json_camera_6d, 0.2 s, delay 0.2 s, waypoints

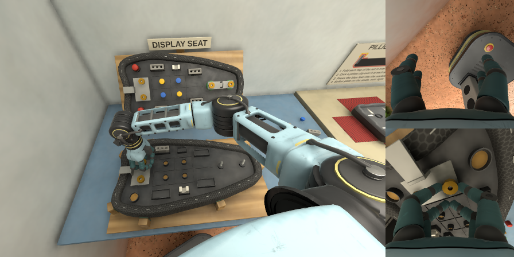R -184 137 622, 8 66 75, 29 -73 61, 25, tips 19 -20 130, 19 21 131, -19 8 127, -19 -8 127. L -285 790 600, 0 64 77, 54 -64 54, 112, tips 19 66 131, 19 -66 131, -19 -66 131, -19 66 131. Base. Head -29 50. Camera 1452, 0 -64 -77
{"right": {"position": [-0.184, 0.137, 0.622], "rotation": [-0.954, -0.165, 0.249, 0.287, -0.735, 0.615], "gripper": 0.025, "thumb": [0.019, -0.020, 0.130], "index": [0.019, 0.021, 0.131], "middle": [-0.019, 0.008, 0.127], "ring": [-0.019, -0.008, 0.127]}, "left": {"position": [-0.285, 0.790, 0.600], "rotation": [-0.841, -0.414, 0.348, 0.541, -0.644, 0.541], "gripper": 0.112, "thumb": [0.019, 0.066, 0.131], "index": [0.019, -0.066, 0.131], "middle": [-0.019, -0.066, 0.131], "ring": [-0.019, 0.066, 0.131]}, "base": [0.000, 0.000, 0.000], "head": [-0.501, 0.872]}

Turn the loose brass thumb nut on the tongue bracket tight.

{"right": {"position": [-0.188, 0.124, 0.632], "rotation": [-0.755, 0.550, -0.355, -0.652, -0.580, 0.488], "gripper": 0.031, "thumb": [0.019, -0.022, 0.130], "index": [0.019, 0.024, 0.131], "middle": [-0.019, 0.017, 0.129], "ring": [-0.019, -0.018, 0.129]}, "left": {"position": [-0.286, 0.790, 0.600], "rotation": [-0.833, -0.424, 0.355, 0.553, -0.638, 0.536], "gripper": 0.112, "thumb": [0.019, 0.066, 0.131], "index": [0.019, -0.066, 0.131], "middle": [-0.019, -0.066, 0.131], "ring": [-0.019, 0.066, 0.131]}, "base": [0.000, 0.000, 0.000], "head": [-0.497, 0.872]}
